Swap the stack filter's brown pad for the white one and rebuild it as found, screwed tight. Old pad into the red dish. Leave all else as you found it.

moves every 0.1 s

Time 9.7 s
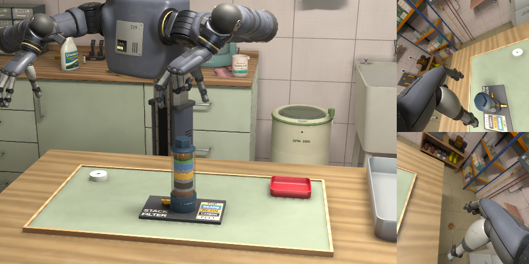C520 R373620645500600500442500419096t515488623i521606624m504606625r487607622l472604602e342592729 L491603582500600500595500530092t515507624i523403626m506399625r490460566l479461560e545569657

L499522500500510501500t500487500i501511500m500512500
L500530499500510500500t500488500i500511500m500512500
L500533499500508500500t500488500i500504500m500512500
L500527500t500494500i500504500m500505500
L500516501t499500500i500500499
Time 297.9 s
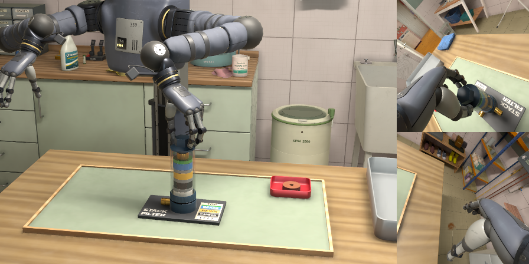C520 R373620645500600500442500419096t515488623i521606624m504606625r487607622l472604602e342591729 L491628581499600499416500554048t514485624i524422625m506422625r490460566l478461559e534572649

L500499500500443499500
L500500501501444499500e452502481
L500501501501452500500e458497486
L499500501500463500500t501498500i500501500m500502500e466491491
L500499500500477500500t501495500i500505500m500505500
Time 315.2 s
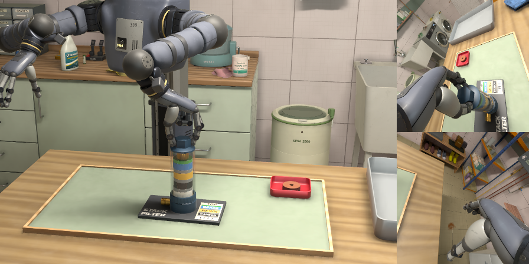C520 R373620645500600500442500419096t515488623i521606624m504606625r487607622l472604602e342591729 L491628581501600500406500466034t515480625i524432626m506431626r490460566l479461559e509570639

Lt501484496i499510497m500506497r500500499l500500499
Lt503467490i498516495m500513495r500500497l500500497
Lt504457482i497522492m499518492
L499501500500501500500t504459483r500500497
L500503500i496523492m499519492r500500497l501499498
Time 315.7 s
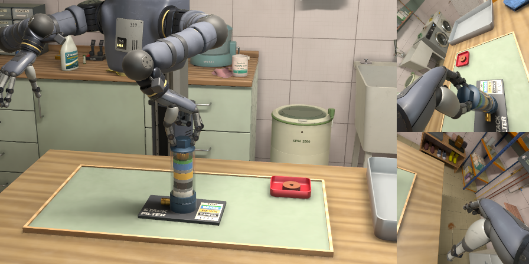C520 R373620645500600500442500419096t515488623i521606624m504606625r487607622l472604602e342591729 L491628581501600500406500466030t515477624i524433626m506432625r490460562l479461556e509570639

L500504500500509500500l501499498
L500505500500525500500t505460483r500500497l501499498e519494505
L500505500501537501500i497524491l500500498e530493509
L501504500501542501500r500499497l500500498e535496511
L500505500501533500500e526498509
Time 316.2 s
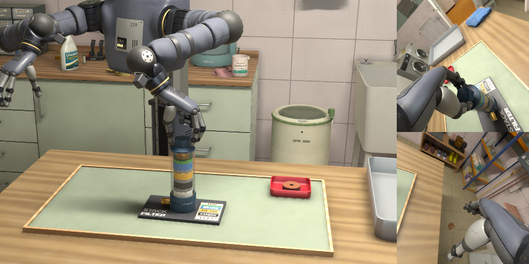C520 R373620645500600500442500418096t515488623i521606624m504606625r487607622l472604602e342591729 L491628581500600499402500518029t516477624i522432626m506432624r490459558l479460553e520568643

L500505501501517499500t503460483r500499498l500499498
hold
hold
Lt502460483r499499499l500499499
L500504500500509500500
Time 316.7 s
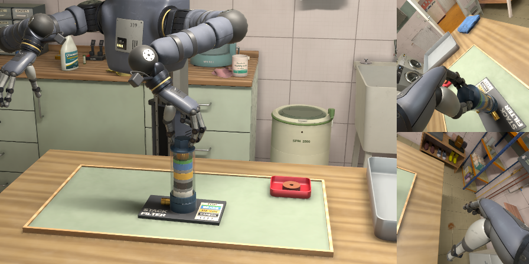C520 R373620645500600500442500419096t515488623i521606624m504606625r487607622l472604602e342591729 L491628581501600500404501528029t516476624i522432626m506432624r490458557l478458551e523568644

L500505500501525500500
L500505501501537500500
L501505501501541500500
L501505501501533500500e529504516
L501504501500517500500
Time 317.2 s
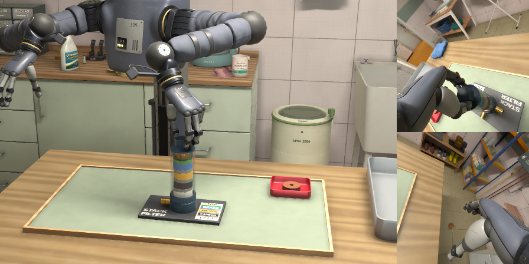C520 R373619645500600500442500419096t515488623i521606624m504606625r487607622l472604602e342591729 L491628581500600499435500576029t516476624i522432626m506432624r490458556l478458551e537569650

hold
L500505501
hold
L501505501501509500500
L501505501501526500500t502460484m500518493r500499499
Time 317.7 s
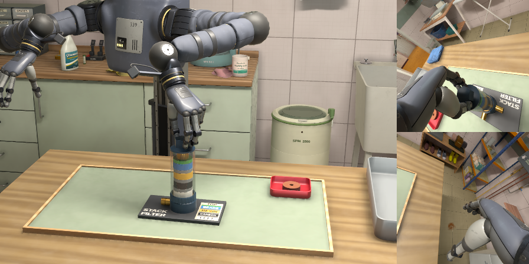C520 R373620645500600500442500418096t515488623i521606624m504606625r487607622l472604602e342591729 L491628581500600499444500583029t515476624i522432626m506432624r490458556l478458551e539570652

L501505501501537499500
L501505502501541499500
L501505501501533500500
L501505501500517500500
hold
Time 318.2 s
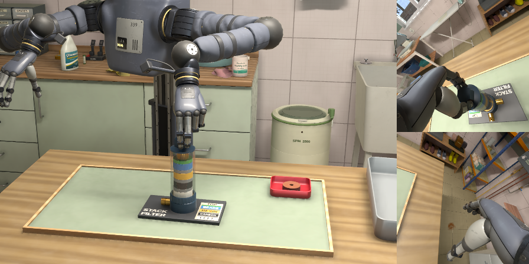C520 R373620645500600500442500419096t515488623i521606624m504606625r487607622l472604602e342591729 L491628581500600499491501600029t518476624i522432626m506433625r490457556l478458551e549574660

Lt499460483
hold
L501505502501510500500
L501505502501526500500
L501505502501538499500t498460483i499525491
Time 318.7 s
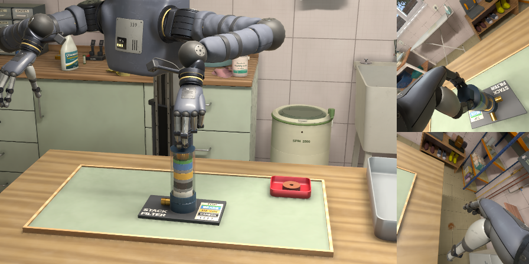C520 R373620645500600500442500418096t515488623i521606624m504606625r487607622l472604602e342591729 L491628581500600500514500599029t520476624i522431626m506433624r490457556l478458551e552576662

L501505502501542499500
L499505502500534500500t491461484i499527491m499515494
L498504503500519500500t485462483i498528490m500513494
L498504503
Lt481463483
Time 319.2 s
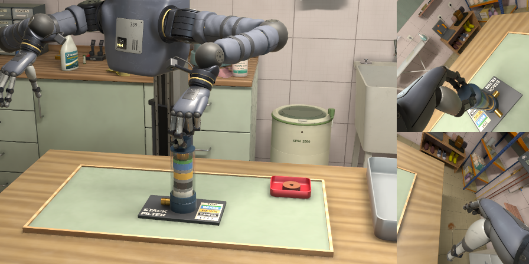C520 R373620645500600500442500418096t515488623i521606624m504606625r487607622l472604602e342591729 L492629581500600499548501588025t529473623i524431626m504436624r490457556l478458551e554577664

hold
L500500500500500500500
hold
hold
Li497526491
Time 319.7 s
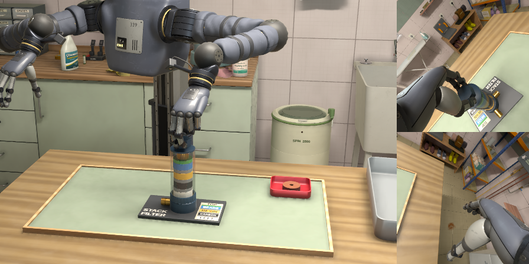C520 R373620645500600500442500419096t515488623i521606624m504606625r487607622l472604602e342591729 L492628581500600499546501589025t528474623i524431626m504436624r490457556l478458551e554577664

L499501500500503500500t491474492i499516496m501508497
L498503502500504500500t497496499i500503499m500501499
L498504503501504500500t500501500i499499500m500499500
Lt499503500i499498500m500497500
L497504502t498504500i499497500m500496500
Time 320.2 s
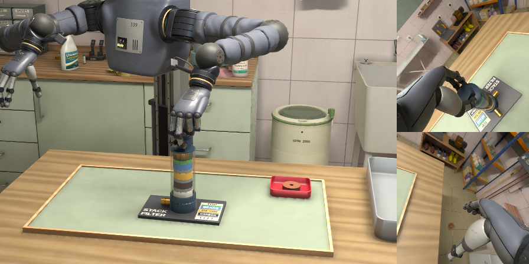C520 R373620645500600500442500418096t515488623i521606624m504606625r487607622l472604602e342591729 L491629581500600500549500587030t530476623i524428626m504434624r490457556l478458551e554577664

Lt496507501i500495500m501493501r500501501l500501501
Lt492514501i500488500m501482502r500501502
L499502502500501500500t490513501m502477502r500500505l501502505
L500500501t491508500i500494499m503479501r500501504l501501503
L500494500t494503500m502496500r500501507l501502506
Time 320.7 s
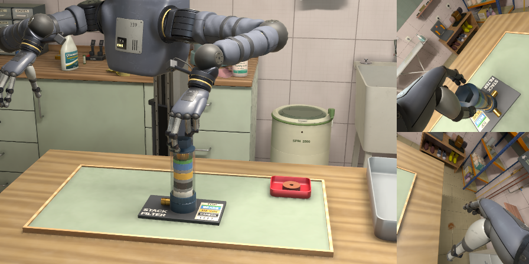C520 R373620645500600500442500419096t515488623i521606624m504606625r487607622l472604602e342591729 L491629581500600500550500587061t518490624i524417626m506411625r490459560l478460555e554577664

L500485501t496501500m501504500
L500474503t498500500r500501505l500501504
L500468511r500500502
L500469526r500500501
L501475537t499500500
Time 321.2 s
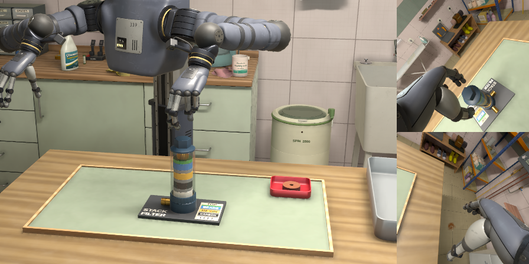C520 R373620645500600500442500419096t515488623i521606624m504606625r487607622l472604602e342591729 L491615589500600499550500587059t516490624i524416625m507416625r490460566l478461559e557578667

L501480538
L501485532
L500491521501501500500
L499496512
hold
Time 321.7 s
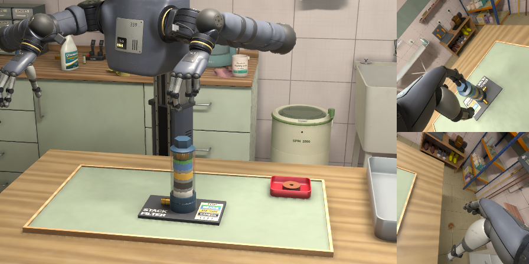C520 R373620645500600500442500419096t515488623i521606624m504606625r487607622l472604602e342591729 L491610601500600500551500586059t515490624i524416625m507416625r490460566l478461559e562581674

L500499501
hold
hold
hold
hold
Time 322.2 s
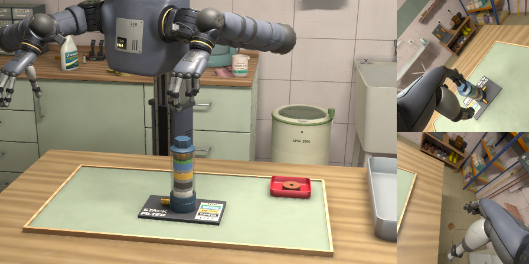C520 R373620645500600500442500419096t515488623i521606624m504606625r487607622l472604602e342591729 L491610601500600500551500586059t515490624i524416625m507416625r490460566l478461559e562581674

hold
hold
hold
hold
hold
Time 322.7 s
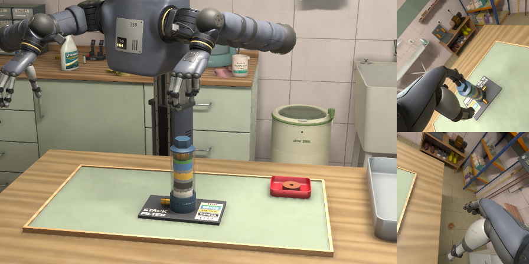C520 R373620645500600500442500419096t515488623i521606624m504606625r487607622l472604602e342591729 L491610601500600500551500586059t515490624i524416625m507416625r490460566l478461559e562581674

done
